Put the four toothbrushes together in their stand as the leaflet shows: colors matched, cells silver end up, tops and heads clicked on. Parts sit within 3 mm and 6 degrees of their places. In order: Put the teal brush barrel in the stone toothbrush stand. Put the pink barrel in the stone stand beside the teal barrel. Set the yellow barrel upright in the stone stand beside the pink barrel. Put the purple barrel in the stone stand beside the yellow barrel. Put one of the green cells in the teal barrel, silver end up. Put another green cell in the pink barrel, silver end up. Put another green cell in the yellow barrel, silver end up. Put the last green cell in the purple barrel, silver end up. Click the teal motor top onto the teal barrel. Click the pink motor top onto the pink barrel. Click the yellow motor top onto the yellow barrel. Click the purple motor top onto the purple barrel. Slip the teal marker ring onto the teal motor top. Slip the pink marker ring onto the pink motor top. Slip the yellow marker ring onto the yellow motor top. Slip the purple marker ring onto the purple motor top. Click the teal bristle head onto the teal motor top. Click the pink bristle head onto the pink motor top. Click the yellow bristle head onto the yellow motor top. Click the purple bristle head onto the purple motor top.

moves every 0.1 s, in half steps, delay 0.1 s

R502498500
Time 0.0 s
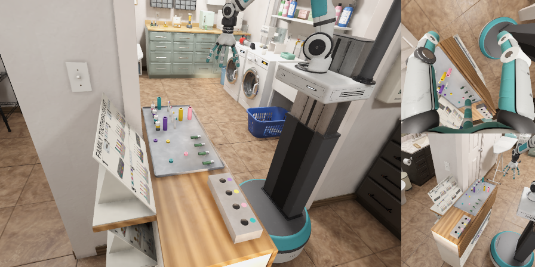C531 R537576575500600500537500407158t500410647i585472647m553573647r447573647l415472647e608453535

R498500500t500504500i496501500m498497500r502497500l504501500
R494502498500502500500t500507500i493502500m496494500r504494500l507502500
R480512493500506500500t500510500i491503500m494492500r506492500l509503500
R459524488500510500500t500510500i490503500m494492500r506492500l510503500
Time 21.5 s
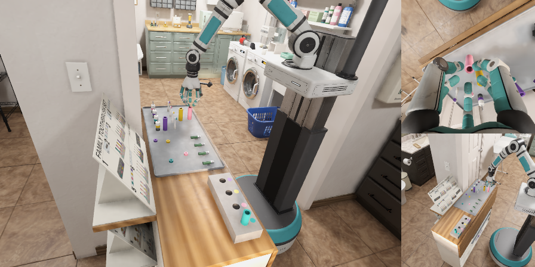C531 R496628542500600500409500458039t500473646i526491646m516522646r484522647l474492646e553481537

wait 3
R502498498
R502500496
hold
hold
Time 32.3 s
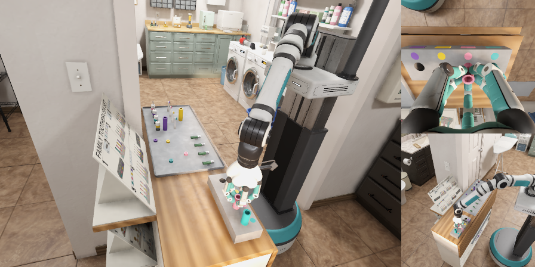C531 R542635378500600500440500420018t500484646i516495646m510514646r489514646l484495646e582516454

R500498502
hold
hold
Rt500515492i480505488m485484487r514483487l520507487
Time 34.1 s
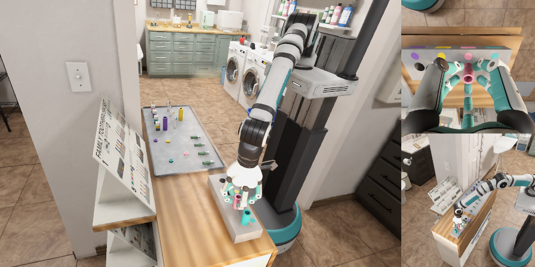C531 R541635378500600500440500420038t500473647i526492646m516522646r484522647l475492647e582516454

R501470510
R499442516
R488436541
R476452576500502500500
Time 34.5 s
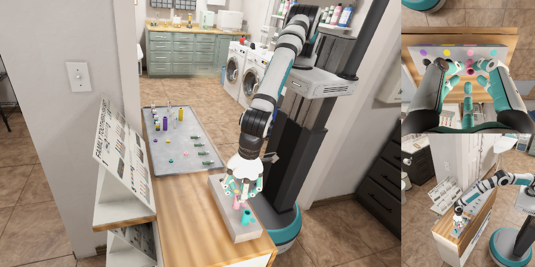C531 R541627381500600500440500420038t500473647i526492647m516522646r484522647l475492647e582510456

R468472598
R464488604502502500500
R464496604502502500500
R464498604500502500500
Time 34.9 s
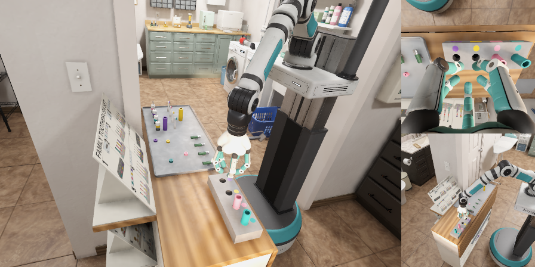C531 R532622404500600500439500421038t500473647i525492647m516522646r484522647l475492647e577493468

R464498606500504500500
R466498606
R466496606502502500500
R466496606502504500500
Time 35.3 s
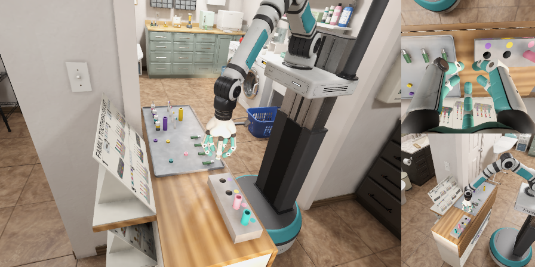C531 R525622424500600499437500422038t500473647i525492647m516522646r484522647l475492647e573486476

R464498606
R464498606500502500500
R464498606500504500500
R466498606
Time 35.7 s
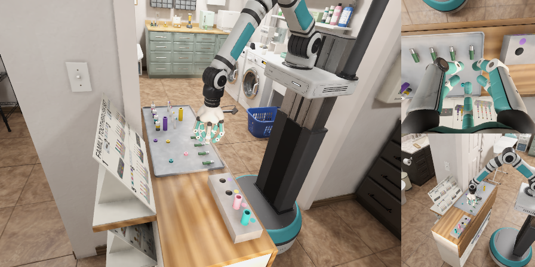C531 R516622447500600499436500424038t500473647i525492647m516522646r484522647l475492647e568481487

R466498604502502500500
R464498604502504502500
R464498606
R464496606500504500500
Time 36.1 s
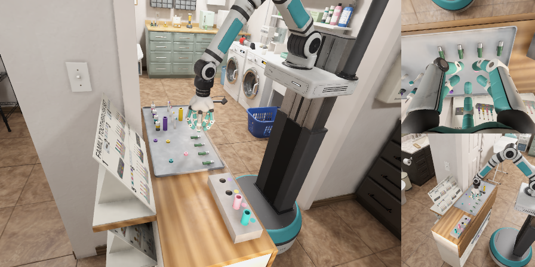C531 R506622473500600500434500425038t500473647i525492647m516522646r484522647l475492647e562478501

R466498606
R466498606502502500500
R464498604502502500500
R464498604500504502500
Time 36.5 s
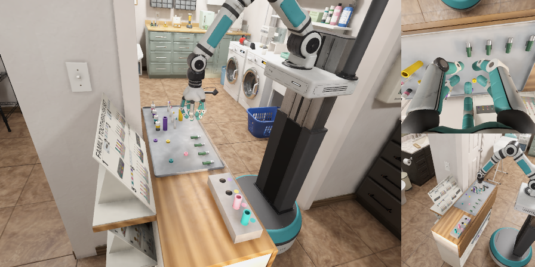C531 R498622496501600500432500427038t500473647i525492647m516522646r484522647l475492647e557478513

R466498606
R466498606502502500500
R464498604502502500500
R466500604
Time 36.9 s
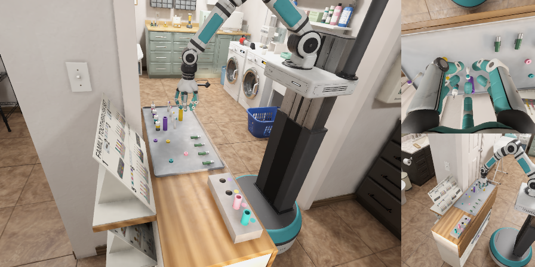C531 R490622516500600500431500428038t500473647i525492647m516522646r484522647l475492647e555479522

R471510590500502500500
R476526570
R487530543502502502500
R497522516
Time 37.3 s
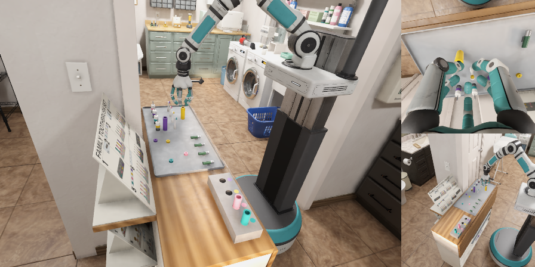C531 R483626535500600499430500429038t500473647i525492647m516522646r484522647l475492647e549486533

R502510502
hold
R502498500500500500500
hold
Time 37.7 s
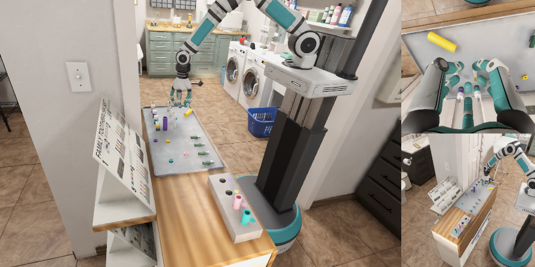C531 R483628535500600500429500429038t500473647i525492647m516522646r484522647l475492647e549487533

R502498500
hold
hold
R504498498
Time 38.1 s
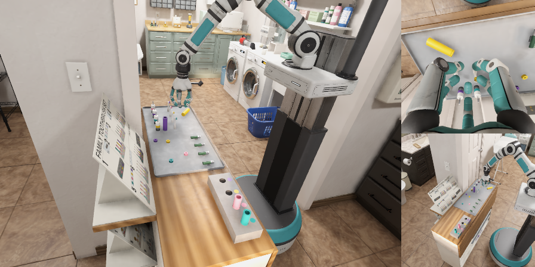C531 R483628535500600500430500429038t500473647i525492647m516522646r484522647l475492647e549487533

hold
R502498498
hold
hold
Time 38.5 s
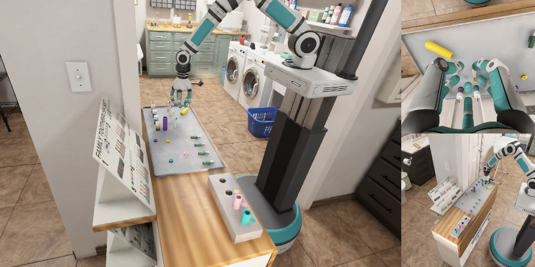C531 R483628534500600500429500429038t500473647i525492647m516522646r484522647l475492647e549487533

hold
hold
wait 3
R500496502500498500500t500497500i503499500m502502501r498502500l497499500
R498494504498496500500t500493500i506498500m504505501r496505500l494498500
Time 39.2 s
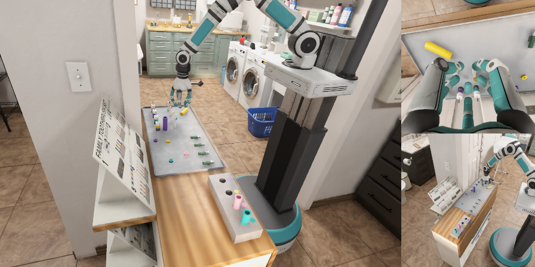C531 R483628534500600500430500429038t500473647i525492647m516522646r484522647l475492647e549487533

R490490509494490498500t500490500i509497500m506508501r494508500l491497500
R485484513490482497500t500490500i511496500m506509500r494509500l489496500
R481480517486476495500l492497500
R479480517486472495500
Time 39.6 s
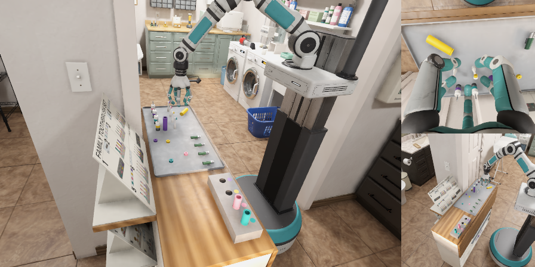C531 R481625536503600495437497422058t500462647i535489647m522530647r478530647l465489647e548487535

R479482517486470495500
R479484517484470493500
R481490515486474493500
R485500515490478495500
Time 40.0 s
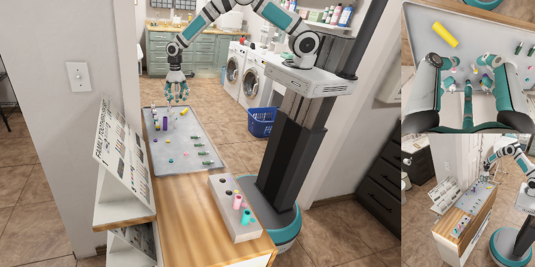C531 R476622540510598484456490411063t500461647i538487647m523533647r477532647l462488647e546492539

R490506509494486496500
R498504502498494498500
R502500500
R502498500
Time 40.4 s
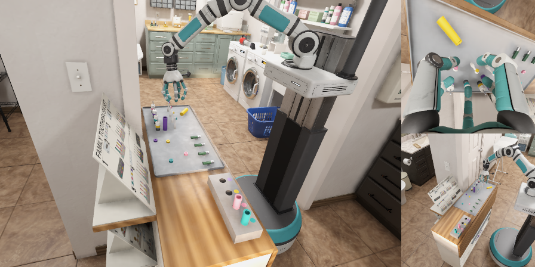C531 R474623541514597482464488408063t500461647i538487647m523533647r477532647l462487647e543497541

hold
hold
B497498500
B487491500
B475483500
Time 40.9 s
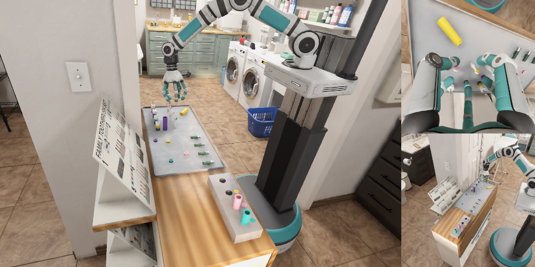C531 R474623541514597482464488408063t500461647i538487647m523533647r477532647l462487647e544498542

B465477500
B461474500
B463475500
B471480500
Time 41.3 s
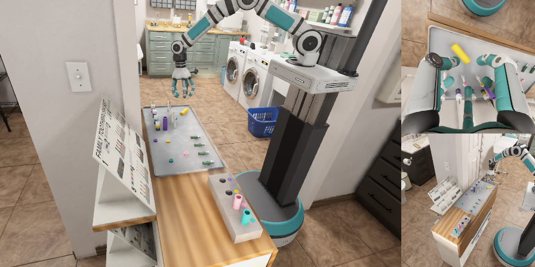C531 R486622560514597482464488408063t500461647i538487647m523533647r477532647l462487647e556497560

B483489500
hold
hold
hold
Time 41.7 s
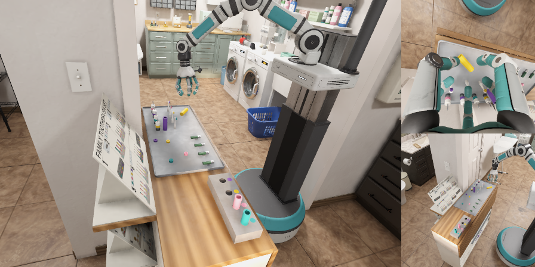C531 R489623563514597482464488408063t500461647i538487647m523533647r477532647l462487647e559498564

hold
hold
hold
hold
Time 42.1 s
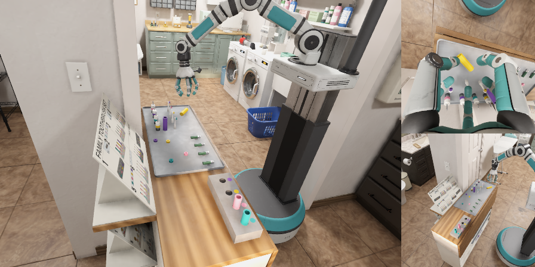C531 R489623563514597482464488408063t500461647i538487647m523533647r477532647l462487647e559497564

hold
R502502500
R502508500
R502524500
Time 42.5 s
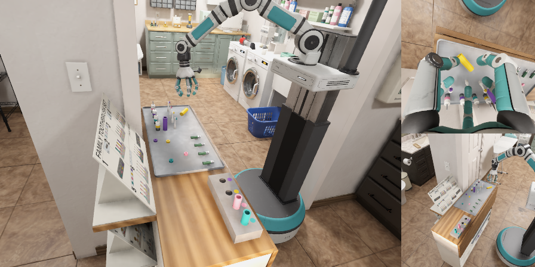C531 R489624563514597482464488408063t500461647i538487647m523533647r477532647l462487647e558498564

R502542498
R502550498
R502546498
R502530500
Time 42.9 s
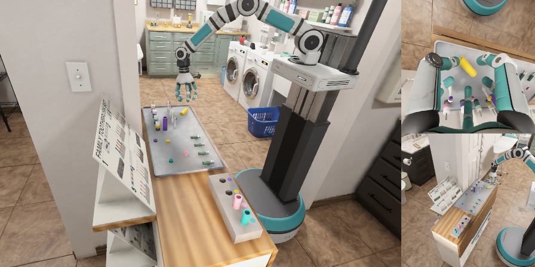C531 R488633563514597482464488408063t500461647i538487647m523533647r477532647l462487647e556503564

R502512500
R502502500
hold
hold
hold
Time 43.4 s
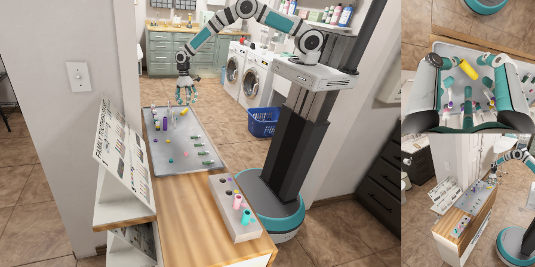C531 R488636563514597482464488408063t500461647i538487647m523533647r477532647l462487647e555507564

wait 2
R502502502
R504508502
R504522504
R504538504
R504548502
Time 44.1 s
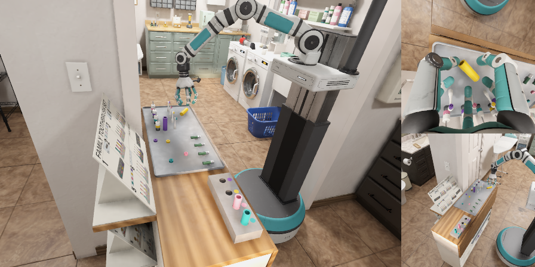C531 R489639563514597482464488408063t500461647i538487647m523533647r477532647l462487647e554508564

R502544500
R502528500
R502512500
R502502500
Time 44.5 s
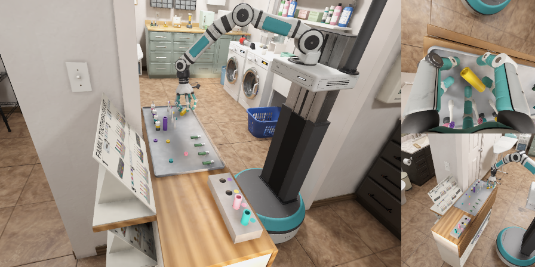C531 R489648564514597482464488408063t500461647i538487647m523533647r477532647l462487647e552515565

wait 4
Rl499500501
Rl498500501
hold
hold
Rt500504500i496502500m498497500r502496500l503501501
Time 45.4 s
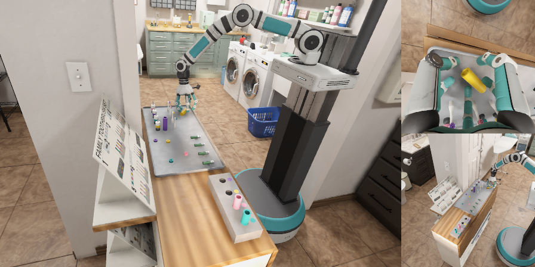C531 R489648564514597482464488408064t500460647i538487647m523533647r477532647l463488646e552516565

R502502500t500506500i494502500m497495500r503495500l504502500
Rr503495500l505502500
Rt500506500i494502500m497495500r504495500l505502500
Rt500506500i494502500m497495500r504495500l504501501
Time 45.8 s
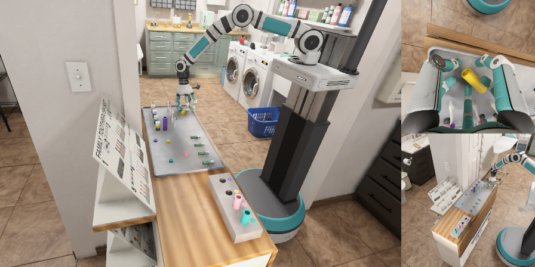C531 R489649564514597482464488408053t500466647i533489647m521528647r479528647l467489646e552516565

Rt500506500i494502500m497496500r504495500l504501501
Rt500506500i494502500m497496500r504495500l504501501
Rt500506500i494502500m496496500r504495500l505502500
Rt500506500i494502500m499499500r501499500l506502500
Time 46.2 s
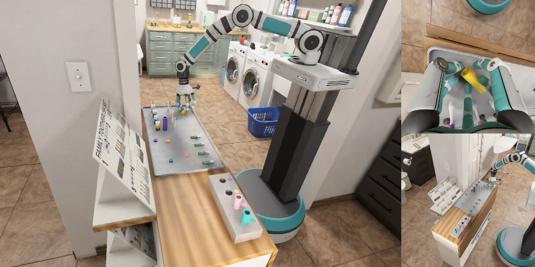C531 R489649564514597482464488408040t500473647i527491647m518524647r483523647l472491647e552516565

Rt500506499i494502499r500500499l506502499
Rt500506499i494502499r500501499l506502499
Rt500505500i494502500l506502500
Rt500504500
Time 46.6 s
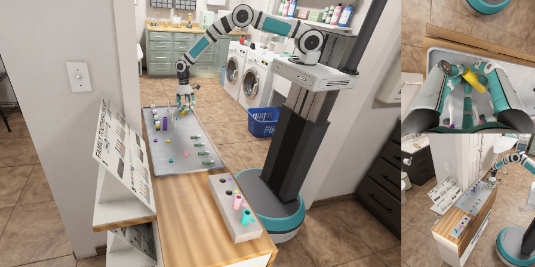C531 R489649564514597482464488408035t500482646i520494647m518523647r483522647l479493646e552516565

Rt500504500i499500500l505501500
Rt500505500i500500499l506502500
hold
Rt500505500l501500499
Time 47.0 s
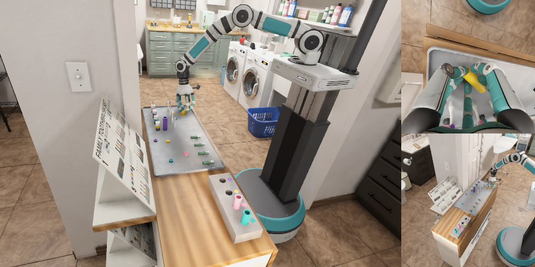C531 R489649564514597482464488408032t500486647i519494647m518524647r483523647l483495648e552516565

R502496500t500503498i492502497m495494497r504495498l506502496
R504492500t500506496i487503494m491489494r508490495l512503493
R504480496500498500500t500509494i483505491m488485492r510487493l517505490
R503466490502496500500m490489494r510490494
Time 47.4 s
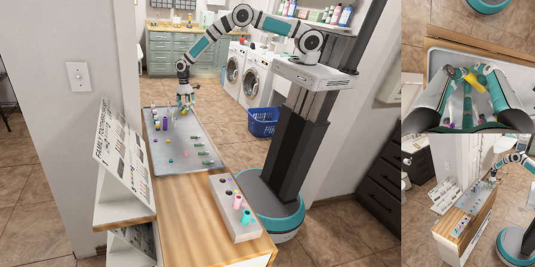C531 R489648564514597482464488408025t500489646i518495646m517520646r484519646l484496647e552516565

R510462469506488498500t500506496i484503492m490493495r510493495l518502491
R520470435512476495500i484501492m489496496r511496495l517500492
R524476406518468493500i485499493l517498492
R528480396520464493500m488497495l517498491
